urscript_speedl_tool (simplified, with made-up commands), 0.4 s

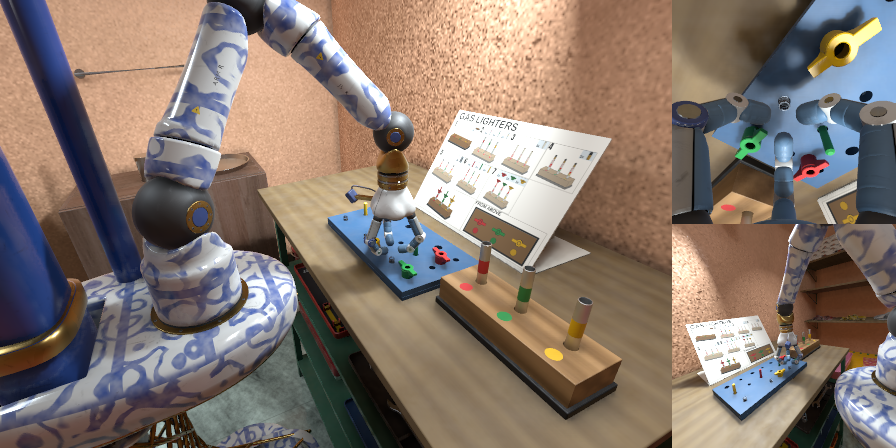R 95 403 654, 0 100 0, 83 0 55, 25, tips 0 -21 132, 18 10 132, -18 10 132. Base. Camera 456, -3 45 89, 100 6 0

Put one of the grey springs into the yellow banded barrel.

speedl(in_tool([0.001, 0.002, 0.047, 0.00, 0.00, 0.00]), a=5)
rq_move(220)
set_thumb([0.000, 0.009, 0.000])
set_index([-0.006, -0.003, 0.000])
set_middle([0.006, -0.003, 0.000])
set_base([0.000, 0.000, 0.000])
